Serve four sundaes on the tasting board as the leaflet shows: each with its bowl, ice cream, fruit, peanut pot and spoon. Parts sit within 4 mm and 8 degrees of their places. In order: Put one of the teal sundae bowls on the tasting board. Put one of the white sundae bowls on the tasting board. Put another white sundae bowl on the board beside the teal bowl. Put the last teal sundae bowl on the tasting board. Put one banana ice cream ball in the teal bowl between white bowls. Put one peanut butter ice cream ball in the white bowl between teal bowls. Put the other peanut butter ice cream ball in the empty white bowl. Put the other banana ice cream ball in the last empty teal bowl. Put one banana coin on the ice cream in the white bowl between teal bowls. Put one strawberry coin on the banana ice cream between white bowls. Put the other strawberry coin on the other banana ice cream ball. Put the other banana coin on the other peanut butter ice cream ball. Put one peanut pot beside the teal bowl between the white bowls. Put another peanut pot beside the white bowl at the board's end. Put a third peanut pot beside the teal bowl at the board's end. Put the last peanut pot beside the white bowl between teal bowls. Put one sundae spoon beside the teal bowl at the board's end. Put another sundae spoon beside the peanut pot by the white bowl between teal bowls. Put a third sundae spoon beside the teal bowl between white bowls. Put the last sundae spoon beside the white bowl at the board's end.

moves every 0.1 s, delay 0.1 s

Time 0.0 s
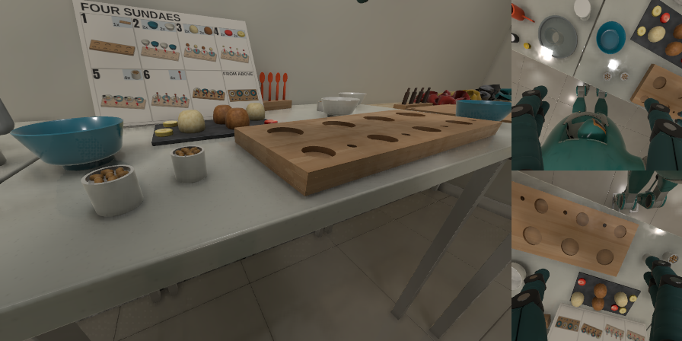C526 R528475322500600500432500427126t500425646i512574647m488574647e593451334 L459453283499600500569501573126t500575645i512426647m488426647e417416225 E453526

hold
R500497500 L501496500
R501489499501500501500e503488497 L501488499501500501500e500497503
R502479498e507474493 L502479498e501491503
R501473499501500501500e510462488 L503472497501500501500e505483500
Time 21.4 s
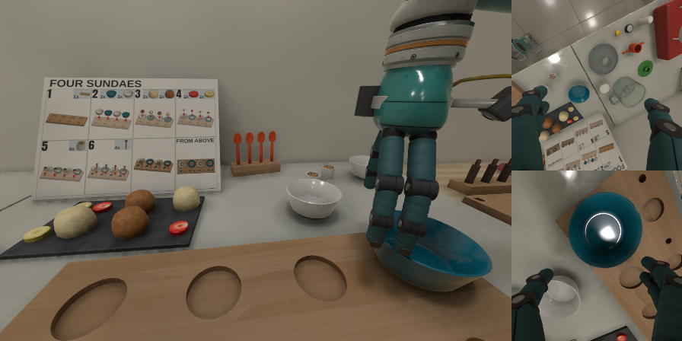C522 R539532306500600499460499408120t500431646i512568647m488568647e609486283 L375471254482597518410476537126t500575645i512426647m488426647e373449178 E493522

R476500539
R485501543501500500500
R493501545
R498506537
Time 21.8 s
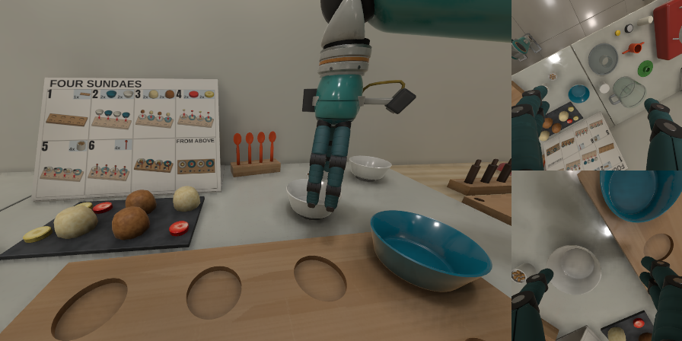C522 R531532324500600499460499408120t500431646i512568647m488568647e596485289 L375471254482597518410476537126t500575645i512426647m488426647e373449178 E493522

R500510526
R501508514
hold
hold
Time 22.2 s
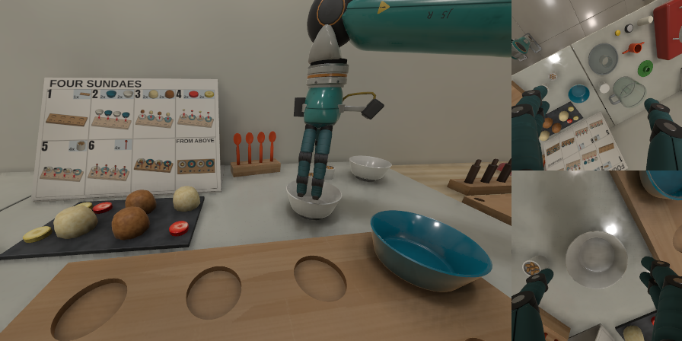C522 R531535332500600499460499408120t500431646i512568647m488568647e592486291 L375471254482597519410476537126t500575645i512426647m488426647e373449178 E493522

R501500499501500500500
hold
R500500500
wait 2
R499500500
hold
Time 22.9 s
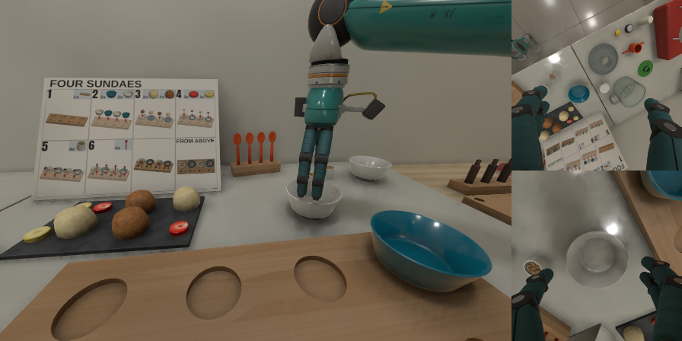C522 R531535332500600500460500408120t500431646i512568647m488568647e593486290 L375471254482597519410476537126t500575645i512426647m488426647e373449178 E493522

hold
hold
R500511500
R500520499
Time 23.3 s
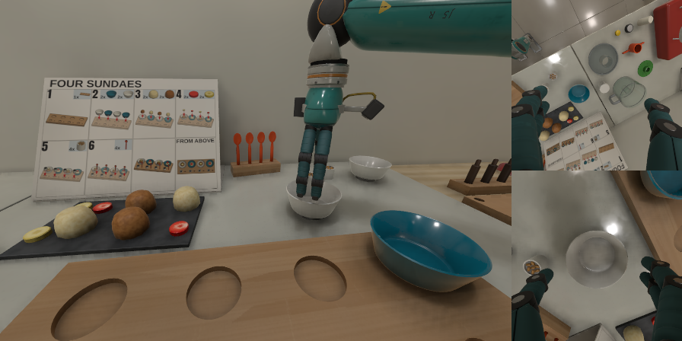C522 R531537332500600500460500408120t500431646i512568647m488568647e593487290 L375471254482597519410476537126t500575645i512426647m488426647e373449178 E493522

R501521499
R501515500
R500512500
R500509500
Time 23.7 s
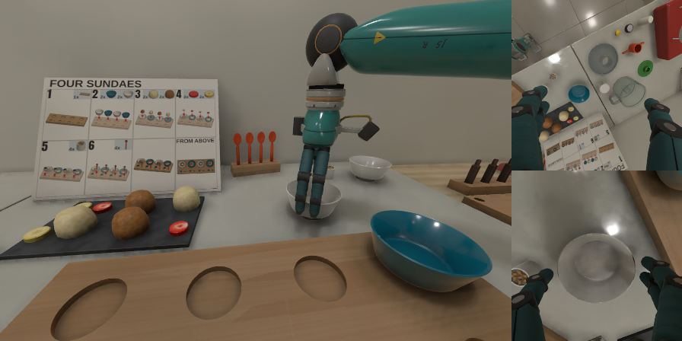C522 R531545331500600500460500408120t500431646i512568647m488568647e593490290 L375471254482597519410476537126t500575645i512426647m488426647e373449178 E493522

R500505500
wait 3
Rt500505500i500495500m500495500
hold
Rt500505500i500495500m500495500
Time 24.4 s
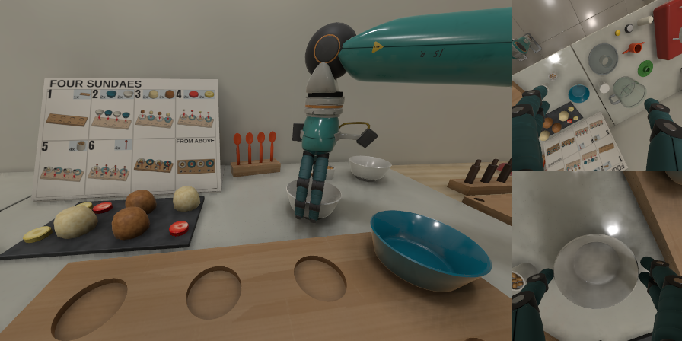C522 R531546331500600500460500408111t500435646i512563647m488563647e593491289 L375471254482597519410476537126t500575645i512426647m488426647e373449178 E493522

Ri500496500m500495500
Rt500502500i500496500m500495500
Ri500496500m500495500
Rt500503500i500495500m500495500
Rt500503500i500495500m500495500
Rt500504500i500495500m500495500
Ri500495500m500495500
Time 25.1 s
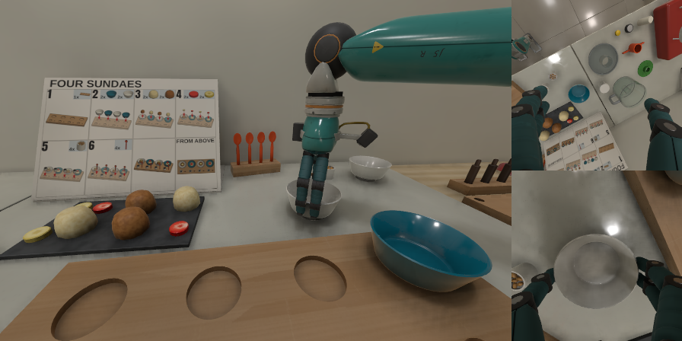C522 R531546331500600500460500408099t500440646i512556647m488555647e593491289 L375471254482597519410476537126t500575645i512426647m488426647e373449178 E493522

Rt500498500i500495500m500495500
Ri500495500m500495500
Rt500501500i500499500m500499500
Rt500507500i500499500m500498500
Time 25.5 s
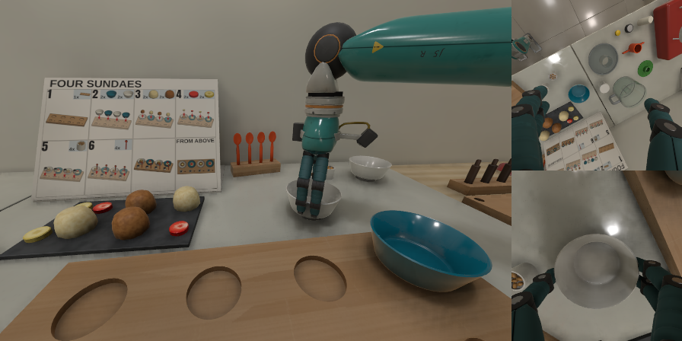C522 R531546331500600500460500408096t500438646i512551647m488551646e593491289 L375471254482597519410476537126t500575645i512426647m488426647e373449178 E493522

Rt500512500i500497500m500497500
Rt500512501i500494501m500494501
Rt500509501i500493501m500492501
Rt500510500i500490500m500489500
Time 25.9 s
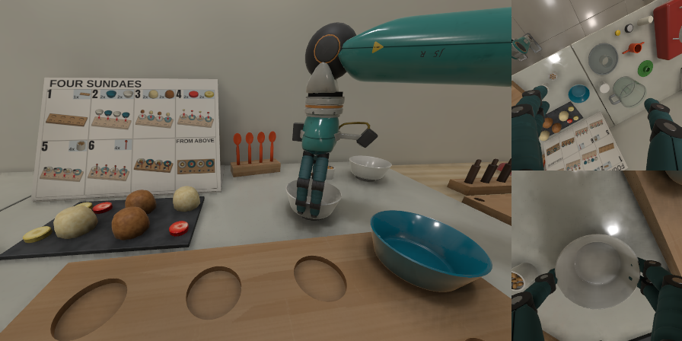C522 R531546331500600500460500408092t500443646i512552647m488552647e593491289 L375471254482597519410476537126t500575645i512426647m488426647e373449178 E493522

R500495500
R500489500
R499481500
R500475500
R500479500
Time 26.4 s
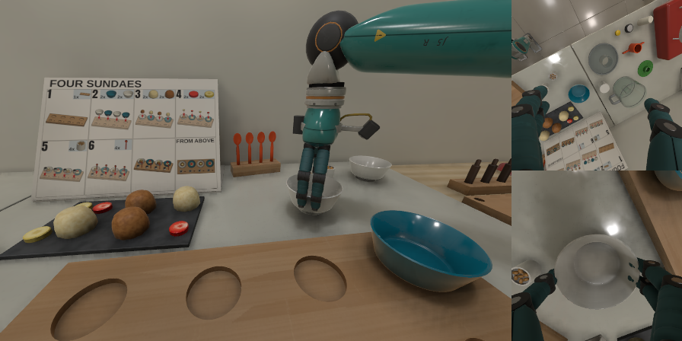C522 R531540331500600500460500408091t500443645i512551646m488551647e593487290 L375471254482597519410476537126t500575645i512426647m488426647e373449178 E493522

R500490500
R500498500
hold
hold
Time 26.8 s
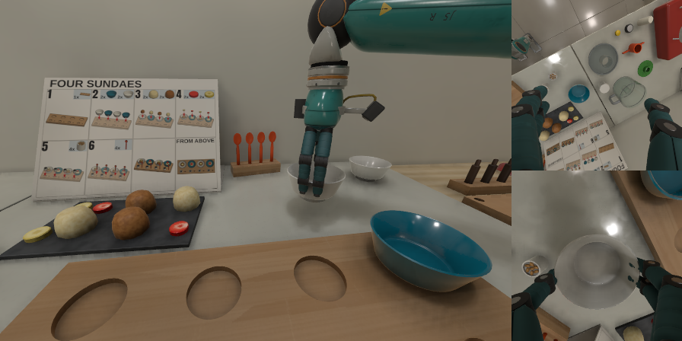C522 R531536331500600500460500408091t500443645i512551646m488551647e593486290 L375471254482597518410476537126t500575645i512426647m488426647e373449178 E493522

R484498488500496500500
R467497476500493500500
R459497471500491500500
R457497470500491500500
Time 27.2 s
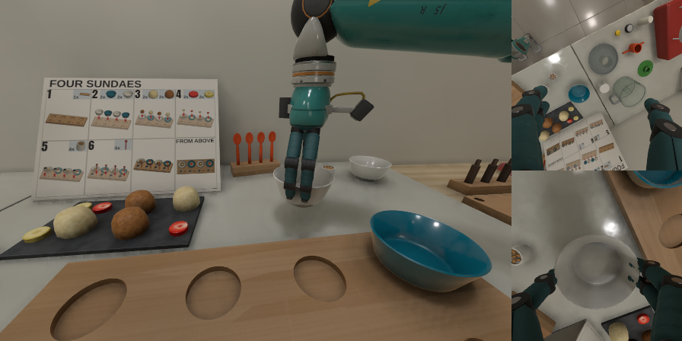C522 R519535323500600500469500405091t500443645i512551646m488551647e587487292 L375471254482597519410476537126t500575645i512426647m488426647e373449178 E493522

R457497469500491500500
R458496469499491500500
R457496469499490500500
R457497469500490500500e465490505
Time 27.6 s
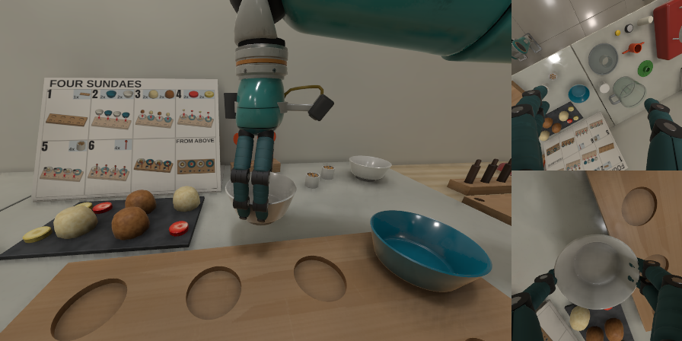C522 R500534309500600500483500402091t500443645i512551646m488551647e573487295 L375471254482597518410476537126t500575645i512426647m488426647e373449178 E493522

R457497469500491500500e464487504
R458496469500491501500
R457497469500491501500
R457496470500491500500
